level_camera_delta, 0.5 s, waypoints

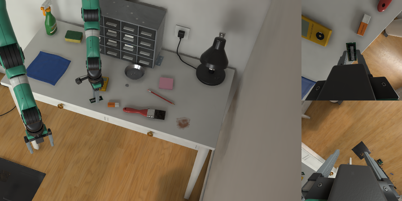R -382 1472 824, 0 100 0, -90 0 -43, 80. L -181 1573 1179, 0 100 -8, 43 -7 -90, 29. Base. Camera 1619, 5 80 60, 100 -7 0

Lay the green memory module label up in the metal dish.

R500500500500500500500 L653481631508546481495 B500500500
